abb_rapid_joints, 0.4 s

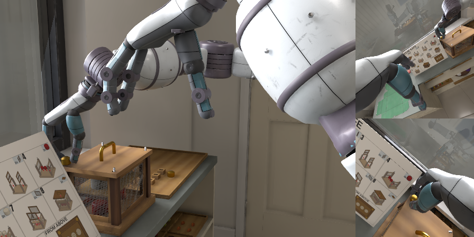R joints 123 5 -91 75 63 -75 65, 839 224 191, -3 -2 -100, 99 16 -3, 20, tips 21 38 154, 34 78 154, 9 77 155. L joints 12 79 65 120 90 -103 19, 459 546 411, 0 1 -100, -100 2 0, 119, tips 21 14 152, 30 -130 154, 6 -130 154. Torso joints 428. Base. Camera 230 1171 543, 30 -93 -23, -95 -31 0
T_ROB_R: MoveAbsJ [123.0,4.7,-91.1,75.1,63.1,-74.9,65.0], vmax, fine, tool0;
T_ROB_R: g_MoveTo 19.5;
T_ROB_R: Set_thumb [21.2,38.0,153.8];
T_ROB_R: Set_index [34.1,78.4,154.4];
T_ROB_R: Set_middle [8.7,77.4,154.6];
T_ROB_L: MoveAbsJ [11.6,78.6,65.0,120.5,90.2,-102.7,19.5], vmax, fine, tool0;
T_ROB_L: g_MoveTo 119.0;
T_ROB_L: Set_thumb [21.4,13.5,151.9];
T_ROB_L: Set_index [29.9,-129.6,153.6];
T_ROB_L: Set_middle [5.8,-130.1,154.5];
Set_torso [427.8];
Set_base [0.0,0.0,0.0];

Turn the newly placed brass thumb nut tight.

T_ROB_R: MoveAbsJ [123.6,2.3,-92.0,73.2,62.0,-81.1,77.3], vmax, fine, tool0;
T_ROB_R: g_MoveTo 3.7;
T_ROB_R: Set_thumb [21.8,45.8,152.2];
T_ROB_R: Set_index [33.3,75.9,154.1];
T_ROB_R: Set_middle [9.0,74.3,153.3];
T_ROB_L: MoveAbsJ [11.6,78.6,65.0,120.4,90.2,-102.7,19.4], vmax, fine, tool0;
Set_base [0.0,0.1,0.0];
